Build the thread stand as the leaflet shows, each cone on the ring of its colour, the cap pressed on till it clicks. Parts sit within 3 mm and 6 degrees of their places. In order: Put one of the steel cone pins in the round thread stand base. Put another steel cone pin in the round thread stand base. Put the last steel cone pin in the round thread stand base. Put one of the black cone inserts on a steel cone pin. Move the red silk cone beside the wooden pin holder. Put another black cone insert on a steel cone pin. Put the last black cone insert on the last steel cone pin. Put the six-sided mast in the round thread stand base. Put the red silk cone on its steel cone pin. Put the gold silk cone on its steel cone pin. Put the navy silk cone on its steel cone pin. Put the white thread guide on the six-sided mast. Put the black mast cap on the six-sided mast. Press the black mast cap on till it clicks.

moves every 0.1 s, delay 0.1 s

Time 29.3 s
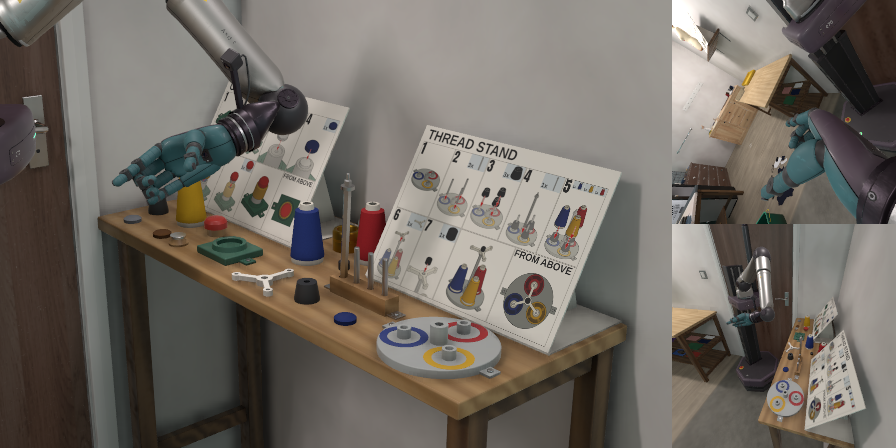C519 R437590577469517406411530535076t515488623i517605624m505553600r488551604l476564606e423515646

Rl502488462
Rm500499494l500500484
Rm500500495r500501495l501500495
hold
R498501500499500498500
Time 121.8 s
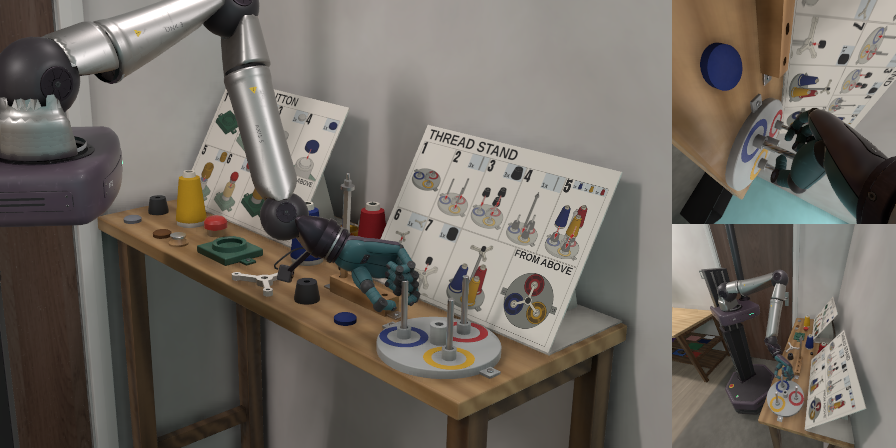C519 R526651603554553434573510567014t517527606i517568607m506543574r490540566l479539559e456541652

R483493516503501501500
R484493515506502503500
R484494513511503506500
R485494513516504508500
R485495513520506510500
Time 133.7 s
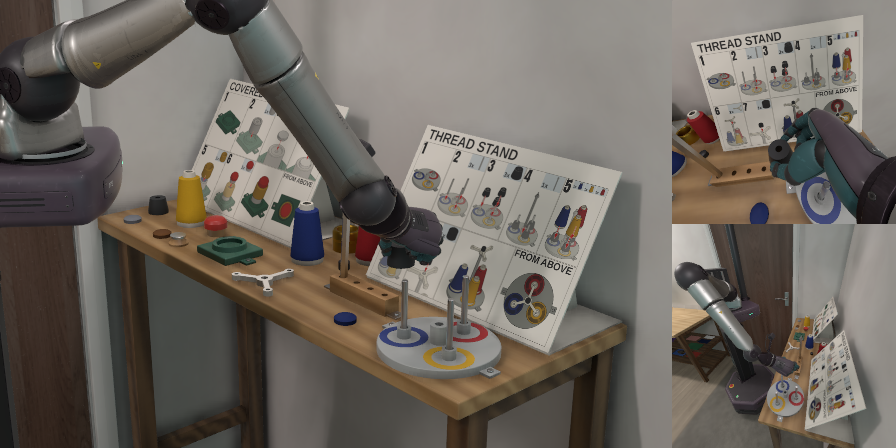C519 R529632620480573565595499530021t515521625i515569625m506545564r490542558l478541552e465527552

R558479461e515510522
R551486466499498500500
R537500475
R522509485500499500500
R510511493
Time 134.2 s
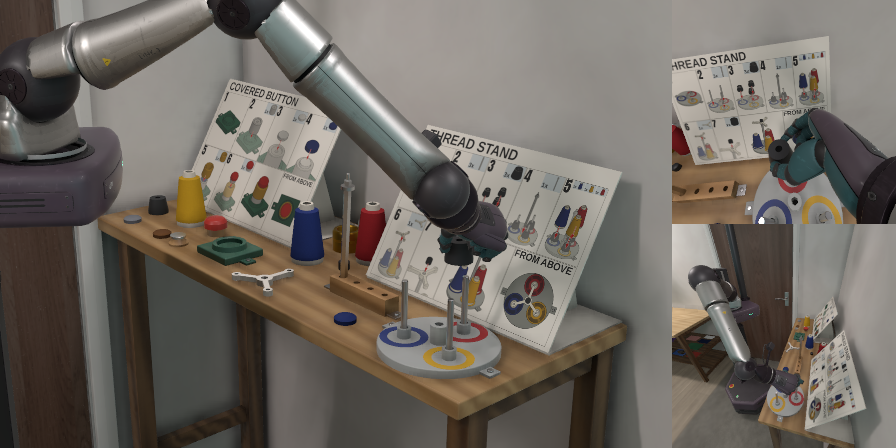C519 R549627606478574564594500533021t515521625i515569625m506545564r490542558l478541552e470529561

R503508497
R500504499
hold
hold
hold
hold
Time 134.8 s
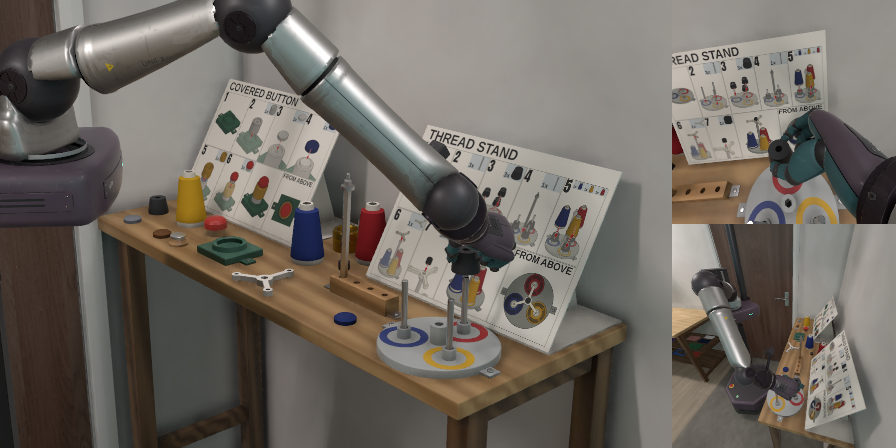C519 R550630605477573564594500533021t515521625i515569625m506545564r490542558l478541552e472534561

hold
hold
hold
hold
hold
R499499501
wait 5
R500500500
R500501500501500500500
R500503500
R499506500
R499508500
R499510500
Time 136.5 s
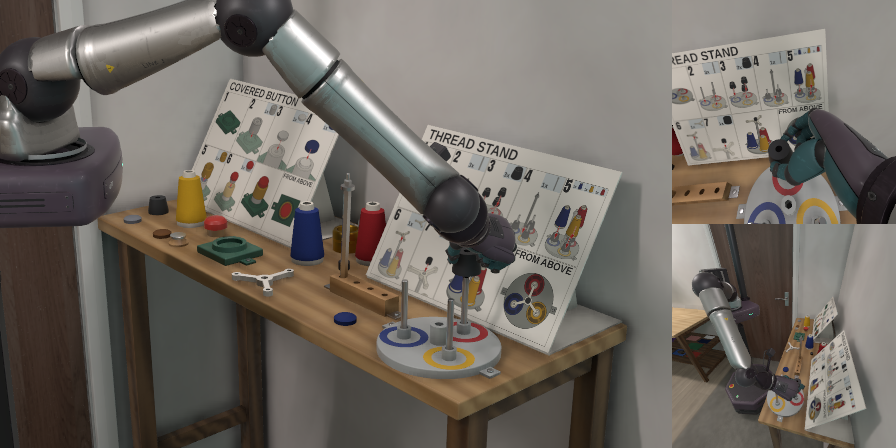C519 R551631606477573565594500533021t515521625i515569625m506545564r490542558l478541552e473535561

R499513500
R499518500
R499527500e505523499
R499534500e506530498
R499538500e506534498
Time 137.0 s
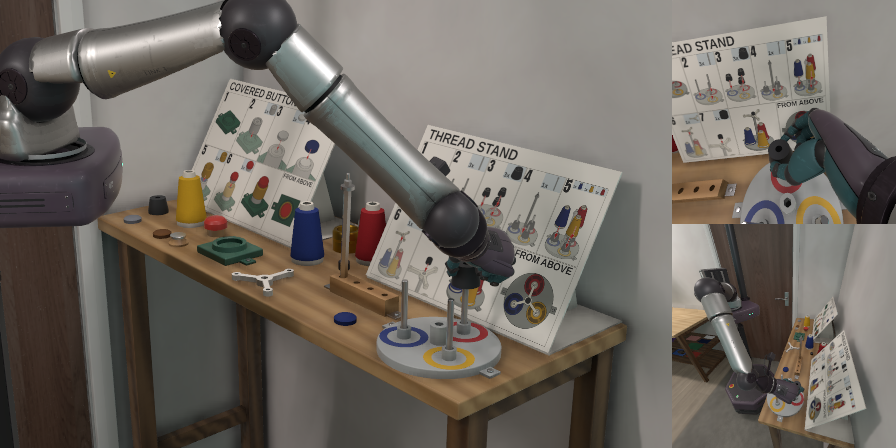C519 R551637606477573565594500533021t515521625i515569625m506545564r490542558l478541552e474540561

R499538500e506535499
R499532500e505530501
R499525501e502523500
R499515500e501514501
Re501508501
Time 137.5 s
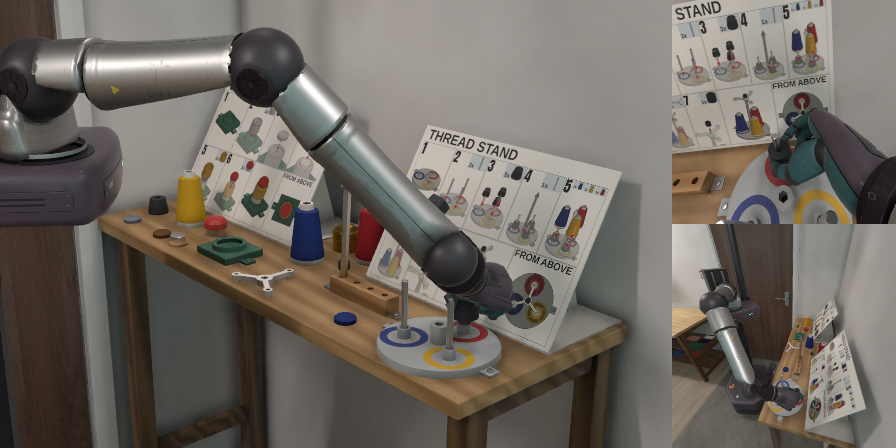C519 R551650606477573565594500533021t515521625i515569625m506545564r490542558l478541552e476551561

hold
hold
hold
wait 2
Rt501506499i501494499
Rt500502500i500498500
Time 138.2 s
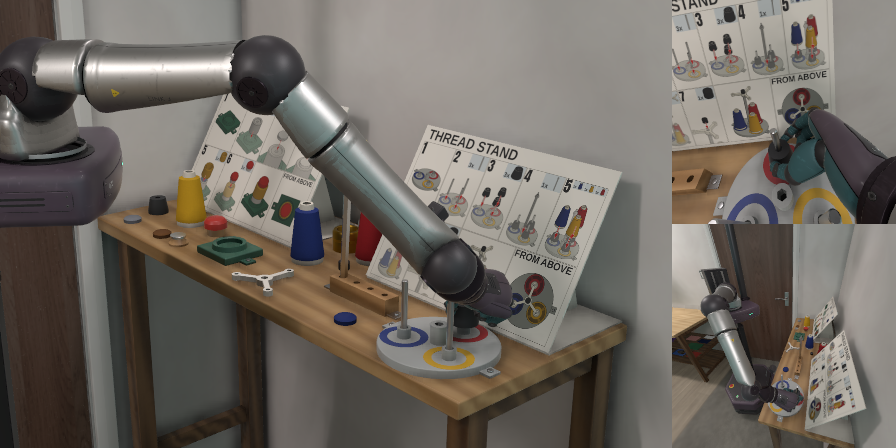C519 R551652605477573565594500533021t515521625i515570625m506545564r490542558l478541552e476553561

R499499501t500499500i500501500
Rt500497500i500503500
Rt500495500i500505500
Rt500487500i500513500m500499504r500500503l500499502
R499498500t500491500i500511500m500500506r500499504l501498503
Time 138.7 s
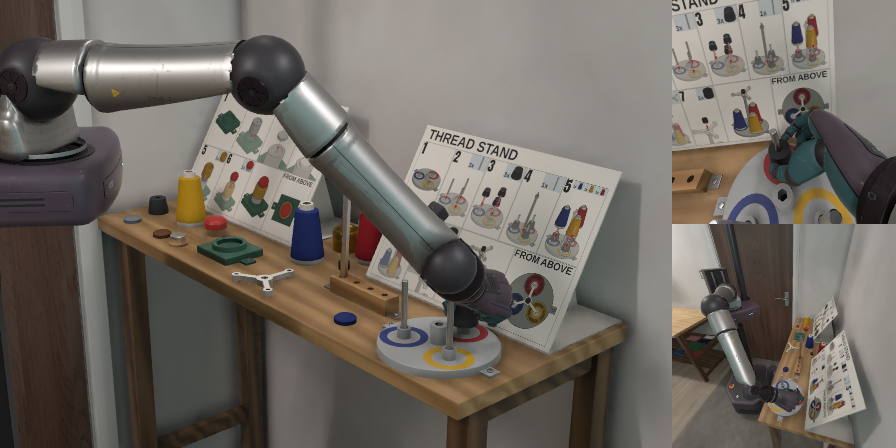C519 R551652606477573565594500533027t515517625i515574626m506544564r490542558l478541552e476553561

Rm500500506l500499505
Rm500500506
Rt500501500r500500502l500500503
hold
Rm500500501r500500502l501500502
R499497499m500500501r500500502
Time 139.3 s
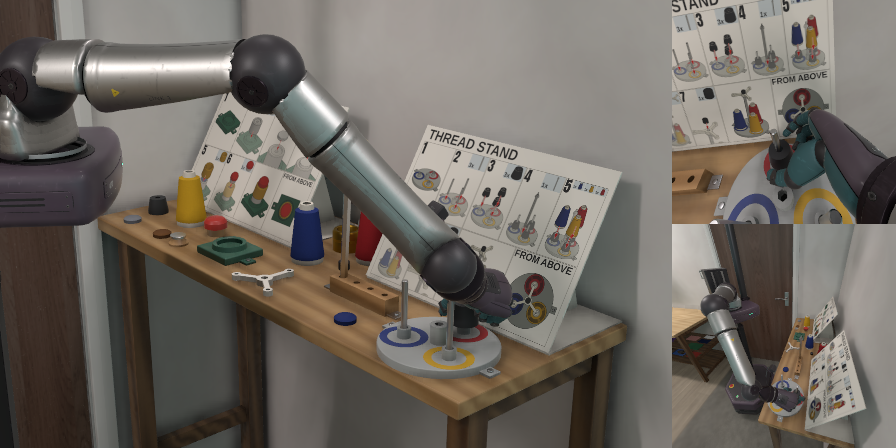C519 R551652606477573565594500533038t515510625i515584626m506544573r490541563l478539558e476553561

R501488494
R503479488r500500502
R503468488500503500500
R501462494500506500500e492466494
R495463513500513500500e488456493
